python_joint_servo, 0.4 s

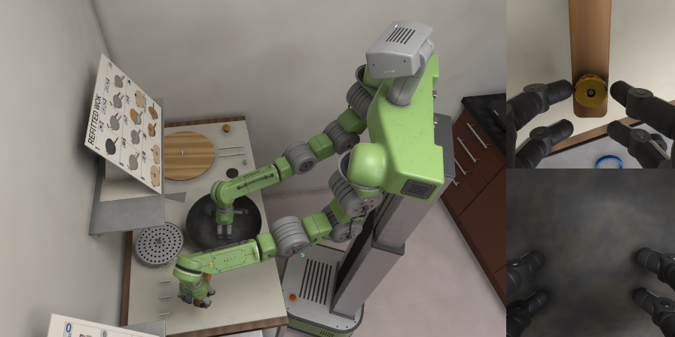R joints -40 24 39 23 32 -102 -35, 491 149 30, 1 1 -100, -28 96 1, 70, tips 18 -43 146, 18 43 147, -18 43 146, -18 -43 146. L joints 35 1 77 16 38 -115 4, 473 473 103, 0 0 -100, -100 -2 0, 29, tips 19 23 147, 18 -22 147, -18 -22 147, -18 22 146. Torso joints 776. Base. Camera 200 825 1327, 16 -61 -78, -96 -29 2
right.servo_j([-0.698, 0.412, 0.674, 0.409, 0.558, -1.784, -0.604])
right.gripper.move(0.070)
right.move_thumb(0.018, -0.043, 0.146)
right.move_index(0.018, 0.043, 0.147)
right.move_middle(-0.018, 0.043, 0.146)
right.move_ring(-0.018, -0.043, 0.146)
left.servo_j([0.609, 0.012, 1.346, 0.271, 0.663, -2.000, 0.075])
left.gripper.move(0.029)
left.move_thumb(0.019, 0.023, 0.147)
left.move_index(0.018, -0.022, 0.147)
left.move_middle(-0.018, -0.022, 0.147)
left.move_ring(-0.018, 0.022, 0.146)
torso.move(0.776)
base.move(0.000, 0.000, 0.000)

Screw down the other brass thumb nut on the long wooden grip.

right.servo_j([-0.695, 0.422, 0.638, 0.400, 0.547, -1.757, -0.617])
right.gripper.move(0.077)
right.move_thumb(0.018, -0.043, 0.147)
right.move_index(0.018, 0.050, 0.147)
right.move_middle(-0.018, 0.044, 0.146)
right.move_ring(-0.018, -0.052, 0.148)
left.servo_j([0.611, -0.058, 1.501, 0.137, 0.623, -1.931, 0.968])
left.move_thumb(0.019, 0.022, 0.147)
left.move_ring(-0.018, 0.022, 0.147)
torso.move(0.775)
